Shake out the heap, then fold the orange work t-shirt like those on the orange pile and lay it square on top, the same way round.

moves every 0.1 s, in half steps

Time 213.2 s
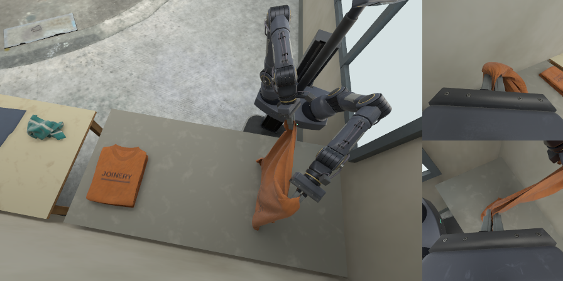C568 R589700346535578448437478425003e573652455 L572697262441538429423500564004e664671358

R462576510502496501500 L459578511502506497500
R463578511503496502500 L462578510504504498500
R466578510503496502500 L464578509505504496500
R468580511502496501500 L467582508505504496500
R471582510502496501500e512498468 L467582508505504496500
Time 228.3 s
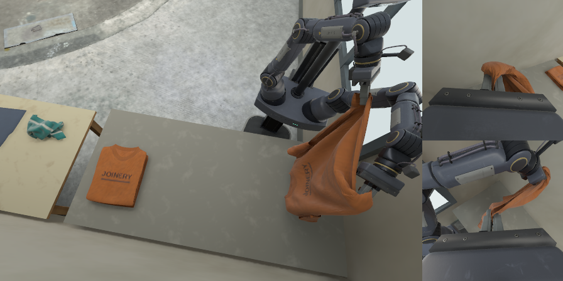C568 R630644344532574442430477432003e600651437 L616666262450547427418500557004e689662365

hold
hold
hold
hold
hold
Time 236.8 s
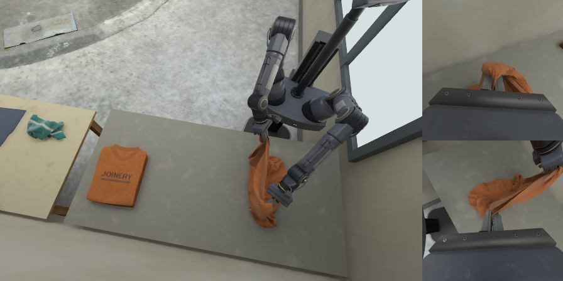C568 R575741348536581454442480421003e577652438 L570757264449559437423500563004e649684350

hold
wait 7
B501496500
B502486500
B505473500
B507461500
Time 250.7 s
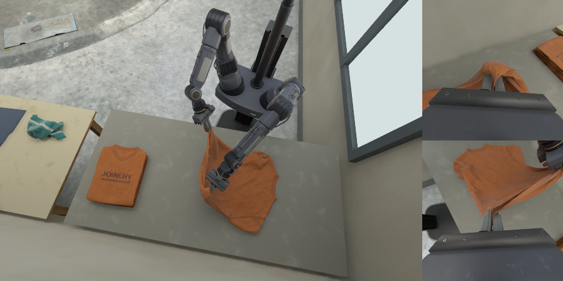C568 R502752366538581455445480419003e508654448 L498765282447559439424500565004e577689366

R460570513500492500500 L464548509497504501500
R458570512500492500500 L463546508
R458568512499492502500 L465548507499504502500
R459568511499492502500 L464546509
R459568511500492500500 L465546507499504502500
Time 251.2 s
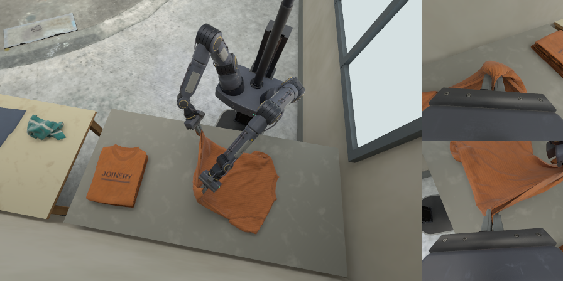C568 R491771368541581458451480415003e499662433 L488777284445558440426500567004e568700366

R458568512500492500500 L462544510
R455568513500492500500e460548450 L463546508499504502500
R455568513498492499500e459552452 L462546510499506502500
R456566511498492499500 L463544508496506502500
R456566511498494499500 L462544510496506502500
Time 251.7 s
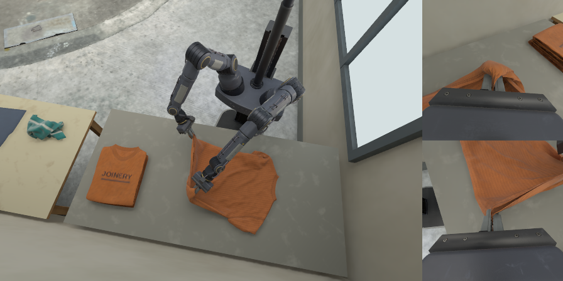C568 R479789371545580460457480412003e488674421 L478790285442556441429500570004e561714366

R456564511498494499500 L461542512498506503500
R453566512498492499500 L462544510498506503500
R454564510498492499500 L460544509498508503500
R453564512498492499500 L457544509498508503500
R454562510498492499500 L460538509498506503500
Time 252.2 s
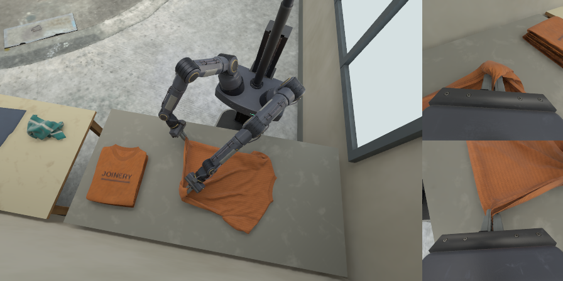C568 R467806373548579462462479410003e475691415 L466802287437554444433500575004e559734364

R464548509 L466528510496506502500
R474532508499496502500 L483520506
R488516505 L498510503
hold
R502498501
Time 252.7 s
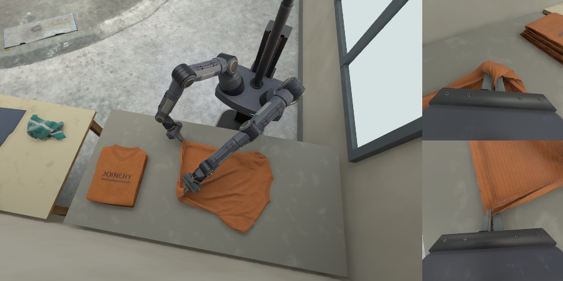C568 R462813374549579462465479409003e470700414 L462806288436553444435501576004e558749367

L505496503
hold
hold
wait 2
R503498502500500500532 L504498505502500501531
hold
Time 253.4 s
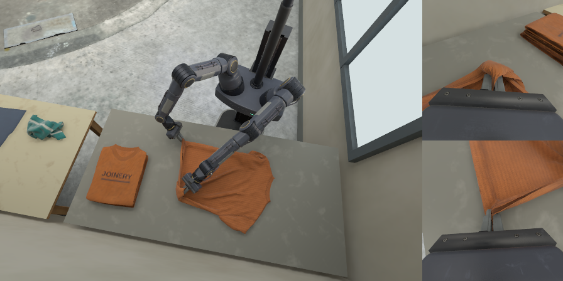C568 R462813374549579462464479409003e470700414 L462806288436553445435500576004e558750367

hold
hold
hold
hold
hold
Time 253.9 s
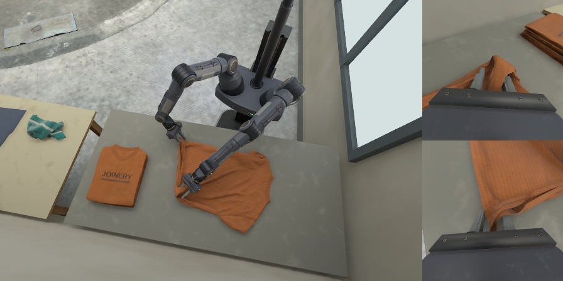C568 R462813374549579463465479409035e470700414 L462806288436553445435500576035e558750367

hold
hold
hold
hold
hold
R503498499
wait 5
R496488507 L509482512501500498500
R491478511501500503500 L518468520502500497500
R485470517501498503500 L530456525503500495500
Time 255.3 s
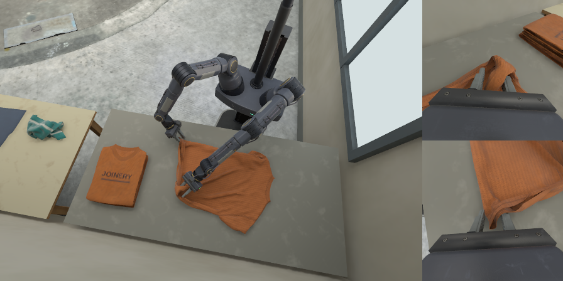C568 R460810375548579463465479409035e470698415 L464802290436554445435500576035e559740365

R481460521500496504500 L540448538508500491500
R470450527501496505515 L552430545512500488515
R473450521500492507500e510474511 L559432542513500487500
R478458513497484510500e509482505 L561446534510502487500
R485466505491476511500e505488503 L556458526509506489500
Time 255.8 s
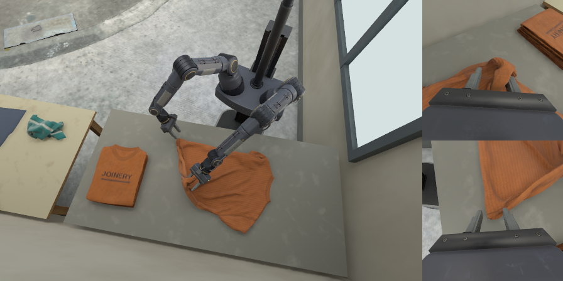C568 R454799380547582466475475406050e472691419 L477788299442565450435500576050e563708366

R487470502491470511500e501490505 L553462520506508490500e560448473
R488470500490468513500e501492505 L554462515506506490500
R490470501488468512500e502494504 L555466514506506490500
R490472501488468512500e502494504 L554466511507506492500
R491474499490468513500 L555468509507508492500
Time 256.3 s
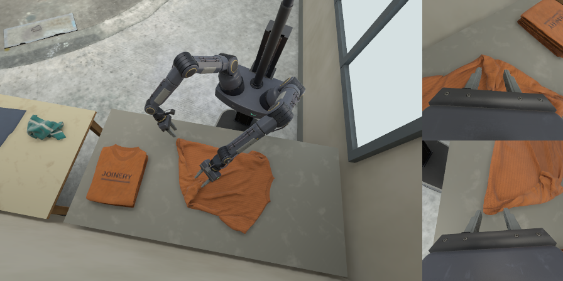C568 R450792380547584471505465406050e473688420 L491779302445572457439501580050e579695361

R490474497490468513500 L555470509505506491500
R490474497488468512500 L558470509505506491500
R492478498488468512500 L553472508507506492500
R492478498490468513500 L557474506507506492500
R493478496490468513500 L558476504505506491500
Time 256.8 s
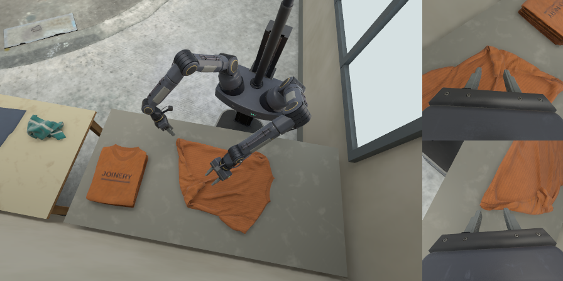C568 R447787379545586477535459416050e474686422 L505772304449578464444502583050e594688358

R493480496488468512500 L557476506505506491500
R493482496488468512500 L557478506505506491500
R493482496490468513500 L558480504505506491500
R494484494490468513500 L561482503505506491500
R496486495488468512500 L560484505507506492500
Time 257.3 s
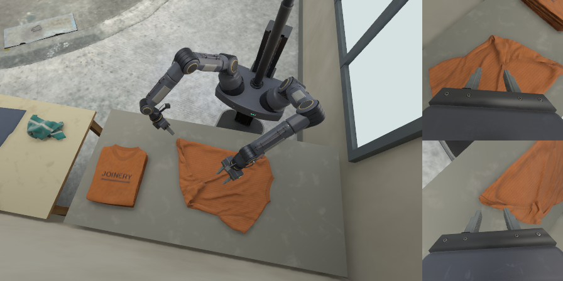C568 R445783377542589481562457434050e474684423 L520767305453583470449502586050e607684358

R496486495488468512500 L561486503507506492500
R495486497490468513500 L561486503505506491500
R496488495490468513500 L561488506505506491500
R498490496490468513500 L563490507506506490500
R498490496488468512500 L563494507505506491500
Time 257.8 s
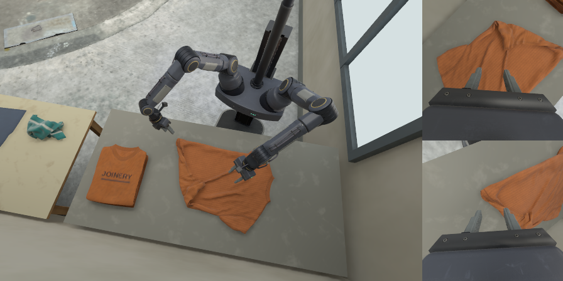C568 R444780376537591484582460459050e475683424 L535764306458588477453501588050e619681359

R498492496488468512500e507498497 L563496507505506491500
R498494499491468511500 L565496508505508491500
R501496498491466511500 L567498509505508491500
R501494498492466509500 L568498510504510493500
R503496499493466508500 L569500513501512494500
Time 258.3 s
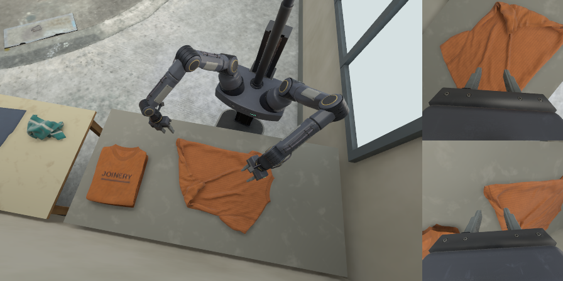C568 R443779375533593487593465489050e476682424 L552764308463591483460501592050e629679362

R504496500494466506500 L567500512500514496500
R504496500494466506500 L567500512500512496500
R505496499493466508500 L571500514501512494500e546500513
R507496497493466508500 L571500514501514494500e545498515
R508496498493464508500 L573500513501514494500e540498519
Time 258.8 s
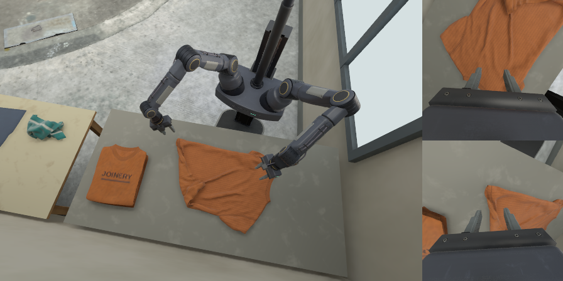C568 R444778374531595492594471520050e476682424 L570764311466593488472502596050e641678367

R508496498494466506500 L571500514501512494500e536494521
R509496501494466506500 L572502515501512494500
R510496499494464506500 L575500514501514494500
R512498500493466508500 L576502517501514494500
R513496498491466507500 L574502516500514496500
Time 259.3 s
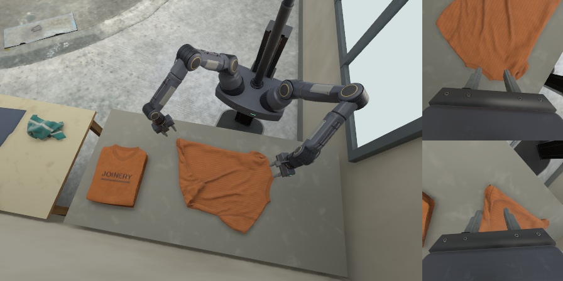C568 R447778373527596495584478550050e477680424 L588765315469595493483502599050e651676373

R512496500491466507500 L576502517499512495500
R513498498494464506500 L578502518500512493500
R514498496494466506500 L579502519501514494500
R514498496493466508500 L579504519501514494500
R515498498493466508500 L582504518501512494500
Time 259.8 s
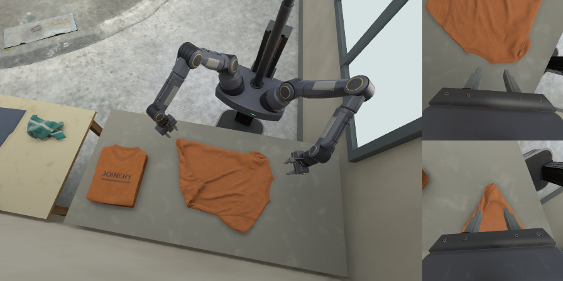C568 R450777372523597498565487575050e478678425 L609766319474596496495502600050e657673382

R517496499494464506500 L579504519501512494500
R516496500494466506500 L582506518501514494500
R517498499493466508500 L584506519501514494500
R520500498493466508500 L584506519501512494500
R520498498493466508500e514492499 L581506520500512493500
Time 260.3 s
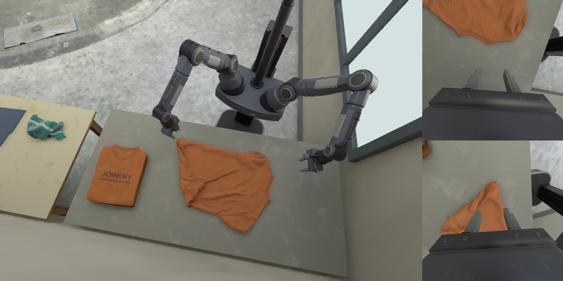C568 R455777372518598499540494592050e480676427 L630768324478598501507501600050e662672388

R520498498494464506500e513490501 L584508522500514493500
R519498500494466506500 L583508521500514496500
R515498498494474506500 L567506516500510496500
R513500498495480504500 L548506512500506496500
L524502507
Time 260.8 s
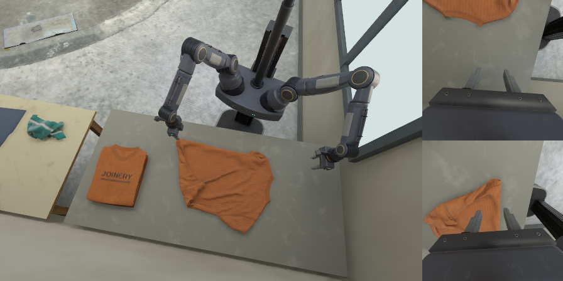C568 R459777371513599498516500599050e482674428 L647770328483598502516500599050e664671393

R501500503
R500498504500500500500
hold
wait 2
R498500503 L497498501
L496498502
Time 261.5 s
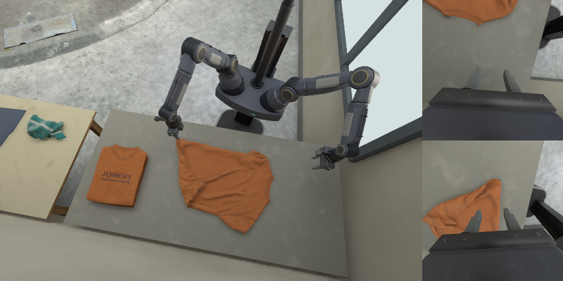C568 R459777371513599498516500599050e482673428 L647770327483598502516500599050e664671393

R498500503
hold
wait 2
B501497502
B503487509
B506474519
